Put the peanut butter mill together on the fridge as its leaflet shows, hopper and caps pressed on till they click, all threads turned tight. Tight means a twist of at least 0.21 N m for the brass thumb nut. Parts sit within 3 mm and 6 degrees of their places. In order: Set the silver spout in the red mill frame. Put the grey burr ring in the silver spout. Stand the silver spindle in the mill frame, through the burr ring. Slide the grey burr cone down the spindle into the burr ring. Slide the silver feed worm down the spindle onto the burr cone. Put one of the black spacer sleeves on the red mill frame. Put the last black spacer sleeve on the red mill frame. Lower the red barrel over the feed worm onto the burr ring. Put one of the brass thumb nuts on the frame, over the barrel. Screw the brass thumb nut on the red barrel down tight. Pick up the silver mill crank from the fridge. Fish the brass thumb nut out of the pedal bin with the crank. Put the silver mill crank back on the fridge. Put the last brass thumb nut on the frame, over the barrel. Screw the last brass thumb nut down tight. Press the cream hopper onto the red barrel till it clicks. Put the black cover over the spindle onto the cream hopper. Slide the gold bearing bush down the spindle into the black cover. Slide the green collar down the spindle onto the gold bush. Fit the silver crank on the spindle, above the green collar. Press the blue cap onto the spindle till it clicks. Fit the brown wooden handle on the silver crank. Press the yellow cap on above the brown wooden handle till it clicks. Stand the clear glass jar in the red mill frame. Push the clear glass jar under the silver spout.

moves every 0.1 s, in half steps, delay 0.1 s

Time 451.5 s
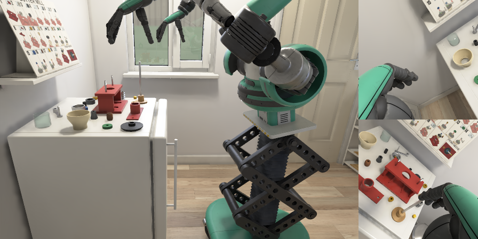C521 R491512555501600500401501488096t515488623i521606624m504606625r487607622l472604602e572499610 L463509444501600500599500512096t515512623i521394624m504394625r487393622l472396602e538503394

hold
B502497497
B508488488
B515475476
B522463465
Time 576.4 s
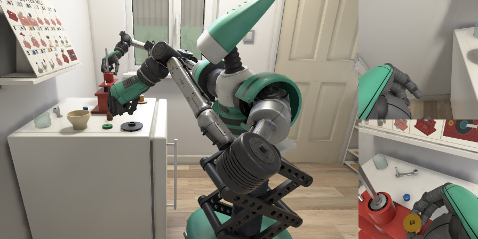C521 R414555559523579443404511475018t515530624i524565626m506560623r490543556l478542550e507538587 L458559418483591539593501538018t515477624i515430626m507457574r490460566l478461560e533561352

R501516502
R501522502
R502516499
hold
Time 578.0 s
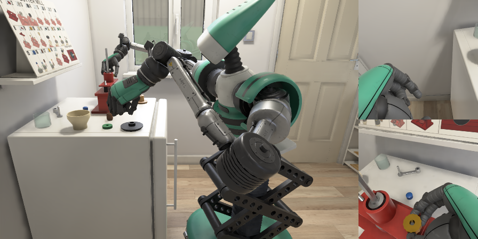C521 R414558559527573438404514474018t515529624i523565626m506559622r490543556l478542550e505538586 L458559418483591539593501538018t515477624i515430626m507457574r490460566l478461560e533561352

R500512500
hold
hold
R501506502
R501502502
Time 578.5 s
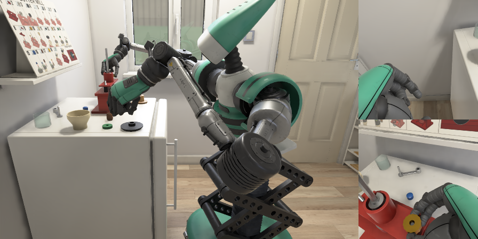C521 R414558559527573438404514474018t515529624i523565626m506558622r490543556l478542550e505538586 L458559418483591539593501538018t515477624i515430626m507457574r490460566l478461560e533562352

R501498502
R502498499498500501500
hold
R500502500
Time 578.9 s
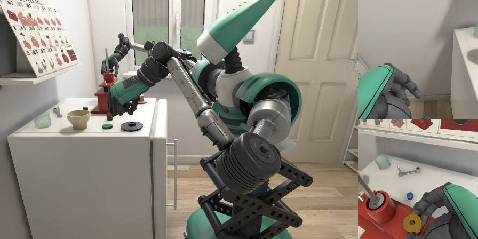C521 R414557559527573438404513474018t515529624i523565626m506559623r490543556l478542550e505538586 L458559418483591539593501538018t515477624i515430626m507457574r490460566l478461560e533562352

R500502500
R502502499
R503502500
R501502502
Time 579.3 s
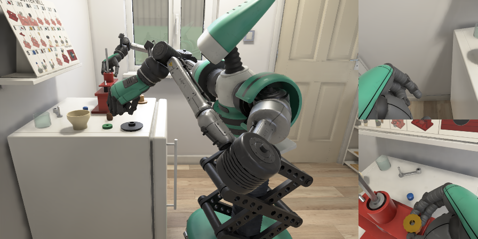C521 R414557559527573437404513474018t515529624i523565626m506559623r490543556l478542550e506538587 L458559418483591539593501538018t515477624i515430626m507457574r490460566l478461560e533561352

hold
R498504501
R500508500
R500512500
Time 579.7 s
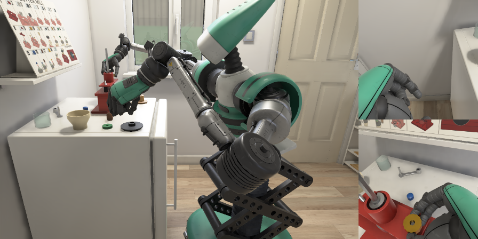C521 R414557559527573437404513474018t515529624i523565626m506559623r490543556l478542550e505538586 L458559418483591539593501538018t515477624i515430626m507457574r490460566l478461560e533561352

hold
R500512500
hold
hold
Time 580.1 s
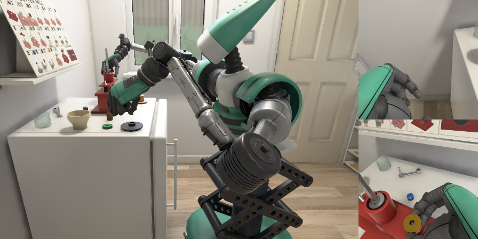C521 R414558558526573437404512474018t515529624i523565626m506558622r490543556l478542550e506538587 L458559418483591539593501538018t515477624i515430626m507457574r490460566l478461560e533561352

R501496502
R501480502
R502468499
R502464496
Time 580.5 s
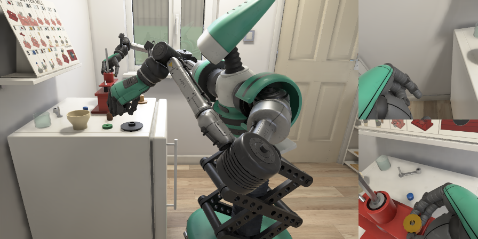C521 R414555559527573437404513474018t515529624i523565626m506560623r490543556l478542550e505537586 L458559419483591538593501538018t515477624i515430626m507457574r490460566l478461560e533562352

R504474486
R504488479t505516496
R502498483
hold
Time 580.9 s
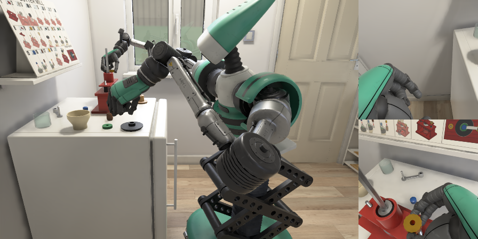C521 R415552556527573438404513474018t515529624i523565626m506560623r490543556l478542550e505536586 L458559418483591539593501538018t515477624i515430626m507457574r490460566l478461560e533561352

hold
hold
R500506513508502507500
R500512523514502512500
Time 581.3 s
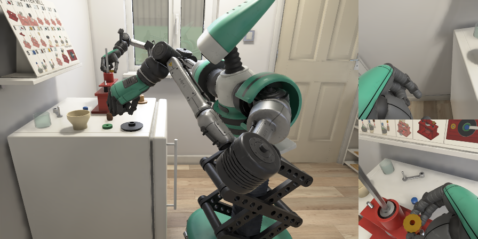C521 R415552556526575439404513475018t515529624i523565626m506560623r490543556l478542550e506536586 L458559418483591539593501538018t515477624i515430626m507457574r490460566l478461560e533561352

R501512520512500508500
R501508507
R499508498503500500500
R498508497
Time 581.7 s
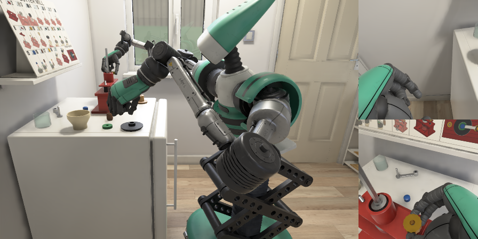C521 R414555559523579443404510476018t515529624i523565626m506560623r490543556l478542550e507538587 L458559418483591539593501538018t515477624i515430626m507457574r490460566l478461560e533561352

R499508498
R500508500
R502516499
R502522499t503516495m500499499
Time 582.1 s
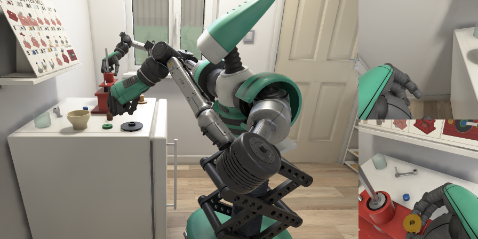C521 R414557558523579443404510476018t515529625i523565626m506560623r490543556l478542550e507538588 L458559418483591539593501538018t515477624i515430626m507457574r490460566l478461560e533561352

hold
R501512502
hold
hold
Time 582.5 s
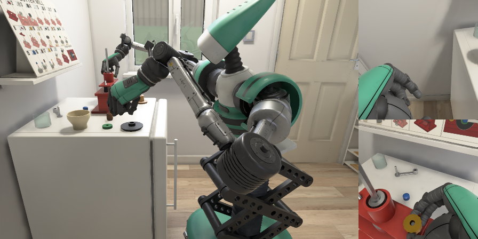C521 R414558558522579443403509476018t514529624i523565625m506559622r490543556l478542550e508539588 L458559418483591539593501538018t515477624i515430626m507457574r490460566l478461560e533561352

R501506502
R501502502i498486496m500501502
R501498502498500497500
R501498502496500495500
R498500501494500492500
R498504501493500491500t504515496i498485495m500499499
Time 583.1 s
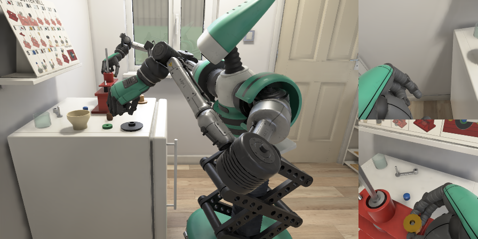C521 R414557559524578442404511475018t515529624i523566626m506560623r490543556l478542550e507538587 L458559418483591538593501538018t515477624i515430626m507457574r490460566l478461560e533561352

R500508500
R500514500
hold
R501512502m500501502
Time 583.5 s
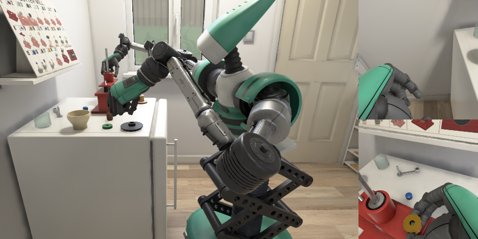C521 R414558558526575439404513475018t515529624i523565625m506559622r490543556l478542550e506538587 L458559418483591539593501538018t515477624i515430626m507457574r490460566l478461560e533561352

hold
hold
R501506502
R501502502
R501500502496500495500
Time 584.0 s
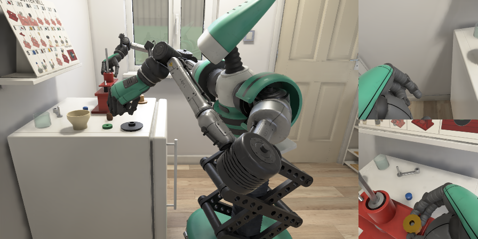C521 R414558559526575439404513475018t515529624i523565626m506559622r490543556l478542550e506538587 L458559418483591539593501538018t515477624i515430626m507457574r490460566l478461560e533562352

R501500502493500495500
R500502500493500498500
R499504498
hold
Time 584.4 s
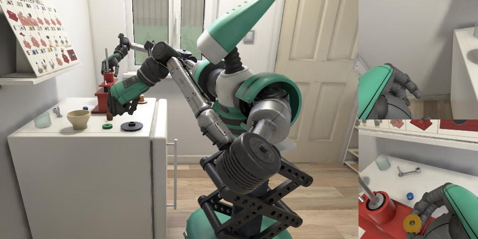C521 R414557559527572437404514475018t515529624i523565626m506559623r490543556l478542550e505538586 L458559418483591539593501538018t515477624i515430626m507457574r490460566l478461560e533561352

R502504499
R503504500
hold
R501506502
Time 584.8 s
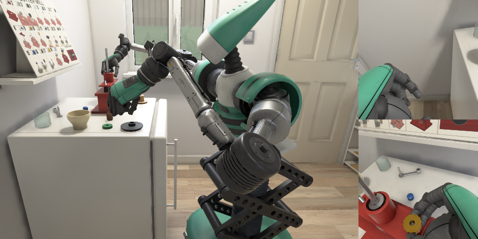C521 R414557559527572437404513475018t515529624i523565626m506559623r490543556l478542550e506538586 L458559418483591539593501538018t515477624i515430626m507457574r490460566l478461560e533561352

R498506501
R500510500
R500514500
hold
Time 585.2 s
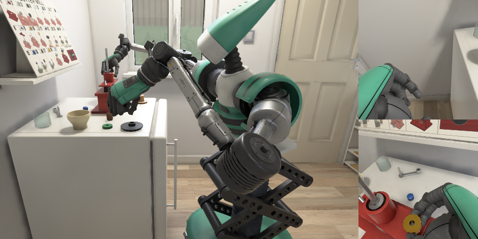C521 R414558559527572436404513475018t515529624i523565625m506558622r490543556l478542550e505538586 L458559418483591539593501538018t515477624i515430626m507457574r490460566l478461560e533561352

R501514502500500497500
hold
hold
R501496502
R501482502
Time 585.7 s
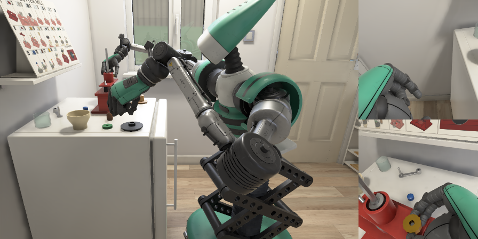C521 R414557559527572436404514474018t515529624i523565626m506559623r490543556l478542550e505538586 L458559418483591539593501538018t515477624i515430626m507457574r490460566l478461560e533562352

R502470499
R503464495
R504474486
R504488479498500501500
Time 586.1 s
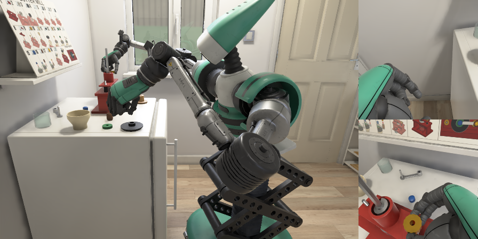C521 R415552558527572437404514475019t515529624i523565626m506560624r490543556l478542550e505536586 L458559418483591539593501538018t515477624i515430626m507457574r490460566l478461560e533561352

hold
R501500494
hold
Rm500499499
hold
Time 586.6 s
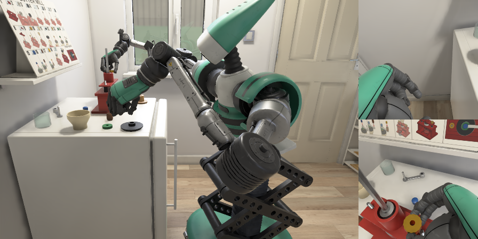C521 R415552556527572436404513475019t515529624i523565626m506560624r490543556l478542550e505536586 L458559418483591539593501538018t515477624i515430626m507457574r490460566l478461560e533561352

R500502503501500502500
R502504509508500504500
R501506514512500506500
R501504514515500509500
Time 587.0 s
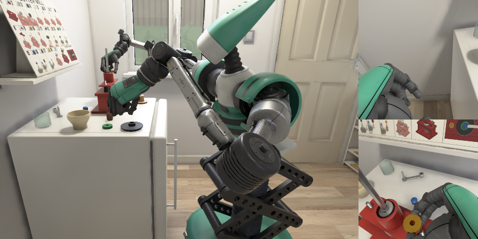C521 R415553557526574438404513475018t515529624i523565626m506560623r490543556l478542550e506536586 L458559418483591539593501538018t515477624i515430626m507457574r490460566l478461560e533561352

R499506511512500506500
R499506506
R498508501
R500508497
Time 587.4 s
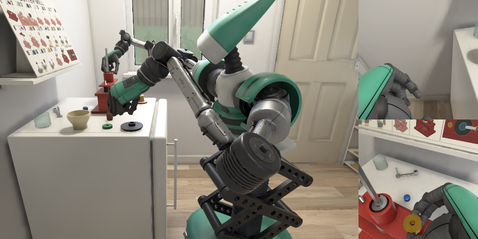C521 R414554559524579443404511476018t515529624i523565626m506560623r490543556l478542550e507537587 L458559418483591539593501538018t515477624i515430626m507457574r490460566l478461560e533561352

R500508497
R500508500
R500510500
R500512500
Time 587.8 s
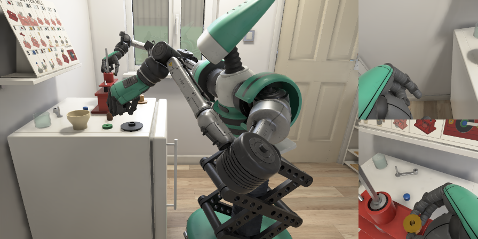C521 R414556559524579443404511476018t515529624i523565626m506560623r490543556l478542550e507538587 L458559418483591539593501538018t515477624i515430626m507457574r490460566l478461560e533561352

R502510499
hold
R503502500
hold
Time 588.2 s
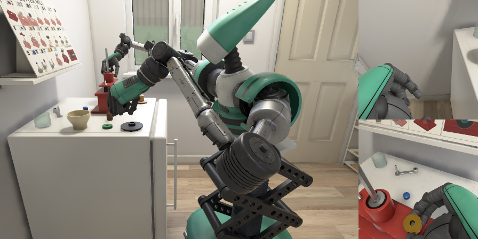C521 R414557558524579443404511476018t515529624i523565626m506560623r490543556l478542550e507538587 L458559418483591539593501538018t515477624i515430626m507457574r490460566l478461560e533561352

hold
R500502500t503512497i499490497
R500502500500502500500t501504499i500496499
Rt500499500i500501500m500501500
R500502500500500500500t500499500i500501500m500502500
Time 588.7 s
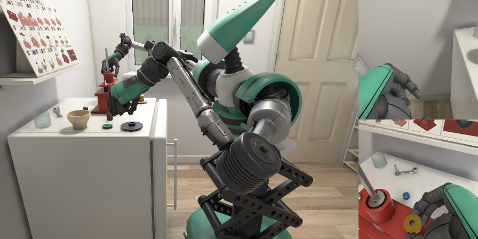C521 R414558558523579443403511476020t514528624i524566626m506559623r490543556l478542550e507539588 L458559418483591539593501538018t515477624i515430626m507457574r490460566l478461560e533561352

Rt500498500i499502500m500503500
R500500500t500498500i500502500m500504501
Rt501494500i500506500m500508502r500499501l500499501
R500498500501500502500t501491500i500509500m500517503r500499502l501497503
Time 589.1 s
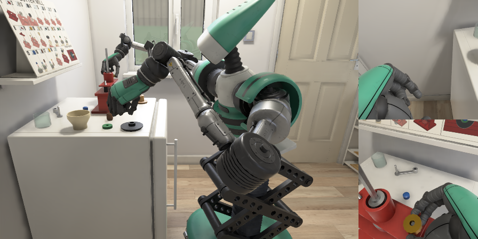C521 R414558558523579443404511476025t514525624i523569626m506561622r490543556l478542551e507538588 L458559418483591539593501538018t515477624i515430626m507457574r490460566l478461560e533561352

R502498499512496506500m500520503r500498506l500498504
R502496496524494511500m500519503r500499504l501498506e502506503
R502496493532492515500i500501500m500515502r500497505
R502494493535490518500m500510502r500498504l501500504
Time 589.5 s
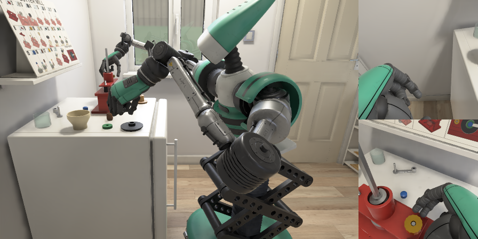C521 R415557558520587455404508474047t515517624i523577626m506582625r490541561l479539556e508539588 L458559418483591539593501538018t515477624i515430626m507457574r490460566l478461560e534561352

R504492492535490518500m500497500l500500502
R504492492535490518500m500492500r500500502l500500502
R504496492535490518500
R504498492535490518500m500495500r500501501
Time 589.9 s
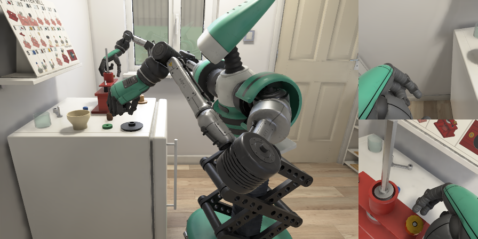C521 R415556558510597479405503468045t515517624i523577626m506578626r490539565l478539559e509539589 L458559418483591539593501538018t515477624i515430626m507457574r490460566l478461560e533561352

R504500492535490518500r500501501
R503500495531492516500r500501501
R502498496520494509500
hold
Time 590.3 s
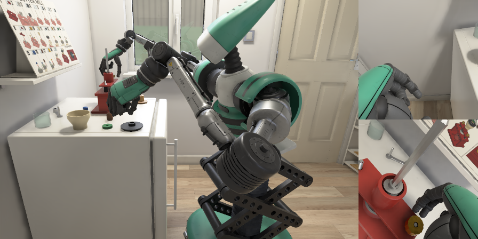C521 R415557557501600500407500463044t515517624i523577626m506576626r490540566l478539559e511540590 L458559418483591539593501538018t515477624i515430626m507457574r490460566l478461560e533561352

hold
hold
hold
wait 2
R500500500500490500500
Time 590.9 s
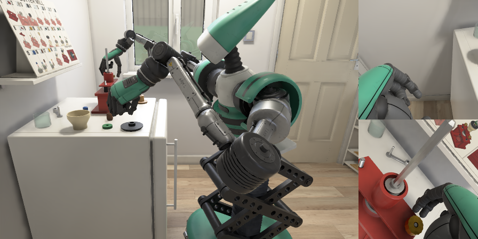C521 R415557557501600500407501463044t515517624i523577626m506576626r490540566l478539559e511540589 L458559418483591539593501538018t515477624i515430626m507457574r490460566l478461560e533561352

R500500500498480501500
R500500500498474501500
R499500498500476500500
R491500489500484500500
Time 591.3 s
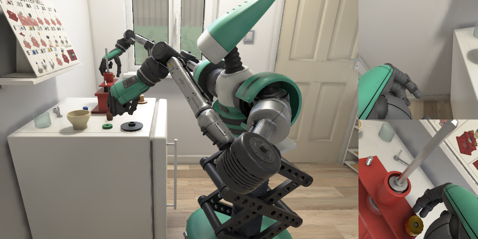C521 R415557557501600500414500449044t515517624i523577626m506576626r490540566l478539559e510539589 L458559418483591538593501538018t515477624i515430626m507457574r490460566l478461560e533561352

R487500480
R486500476500498500500
R490500475
R487500474t501503500
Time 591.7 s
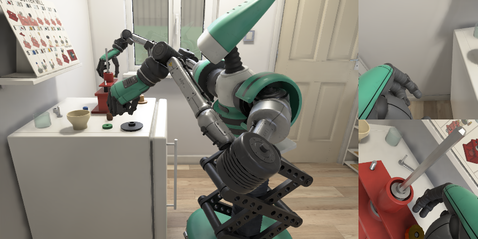C521 R412557553501600500416501446049t514512625i523576626m506576626r490540566l478539559e508536587 L458559419483591538593501538018t515477624i515430626m507457574r490460566l478461560e533561352

R484500474t502506500
R477500480t501509500
R471500490t499512499
R470500504t497513499
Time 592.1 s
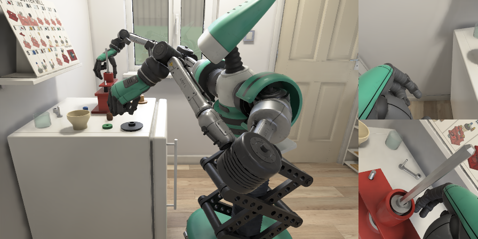C521 R408557549501600500416501446047t521515625i523576626m506576626r490540566l478539559e505532584 L458559418483591539593501538018t515477624i515430626m507457574r490460566l478461560e534561352

R473500514t494511499
R480500526t492507499
R492502532t492502499
R503502533t493497500
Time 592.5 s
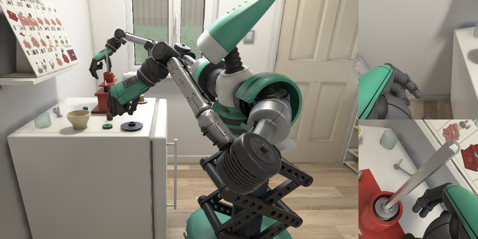C521 R404557552501600500416501446034t516527623i523576626m506576626r490540566l478539559e503530583 L458559418483591539593501538018t515477624i515430626m507457574r490460566l478461560e534561352

R514502527t494493501
R522502521t496490501
R528502513t499488501
R530502499t502487501
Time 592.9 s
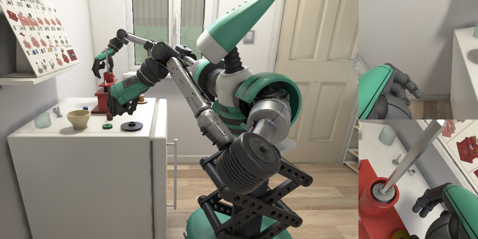C521 R408557557500600500416500446037t508524623i523576626m506576626r490540566l478539559e505533585 L458559418483591539593501538018t515477624i515430626m507457574r490460566l478461560e533561352

R528500488t505489502
R521498478t507492501
R512498473t509497501
R499500470t509501501
